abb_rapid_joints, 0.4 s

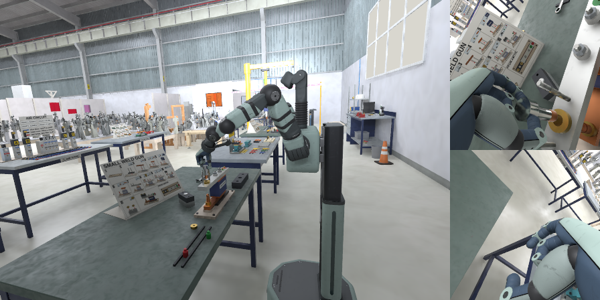R joints 158 53 44 87 75 -13 -52, 509 -408 314, 0 0 -100, 98 -20 0, 26, tips 13 13 91, 13 66 91, 5 37 62, -8 34 55. L joints 163 20 -31 103 -32 -32 -46, 485 360 224, 1 0 -100, -86 51 -1, 12, tips 15 -22 91, 15 -55 92, 6 -38 53, -8 -35 47. Torso joints 720. Base. Camera 50 1348 518, 31 -93 -19, -95 -31 -6
T_ROB_R: MoveAbsJ [158.4,53.5,44.1,87.5,74.7,-12.9,-52.2], vmax, fine, tool0;
T_ROB_R: g_MoveTo 25.8;
T_ROB_R: Set_thumb [13.1,12.8,90.6];
T_ROB_R: Set_index [13.2,65.8,91.1];
T_ROB_R: Set_middle [5.2,36.6,62.1];
T_ROB_R: Set_ring [-8.4,33.8,55.5];
T_ROB_L: MoveAbsJ [163.0,20.2,-30.8,103.0,-31.6,-31.5,-45.6], vmax, fine, tool0;
T_ROB_L: g_MoveTo 12.3;
T_ROB_L: Set_thumb [14.5,-21.7,90.8];
T_ROB_L: Set_index [14.6,-55.1,91.9];
T_ROB_L: Set_middle [5.6,-38.0,52.8];
T_ROB_L: Set_ring [-8.3,-35.4,46.9];
Set_torso [720.5];
Set_base [0.0,0.0,0.0];

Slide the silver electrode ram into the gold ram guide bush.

T_ROB_R: MoveAbsJ [158.5,53.5,44.1,87.5,74.8,-12.9,-52.2], vmax, fine, tool0;
T_ROB_R: g_MoveTo 25.9;
T_ROB_R: Set_thumb [12.7,12.5,90.6];
T_ROB_R: Set_index [13.1,65.8,91.0];
T_ROB_R: Set_middle [5.2,37.0,62.0];
T_ROB_R: Set_ring [-8.4,33.8,55.6];
T_ROB_L: MoveAbsJ [161.3,19.2,-30.8,103.3,-30.9,-30.5,-46.4], vmax, fine, tool0;
T_ROB_L: g_MoveTo 0.0;
T_ROB_L: Set_thumb [15.2,-30.9,87.2];
T_ROB_L: Set_index [16.9,-44.9,87.3];
T_ROB_L: Set_middle [5.6,-37.5,53.4];
T_ROB_L: Set_ring [-8.3,-35.0,47.6];
Set_base [0.0,-0.2,0.0];
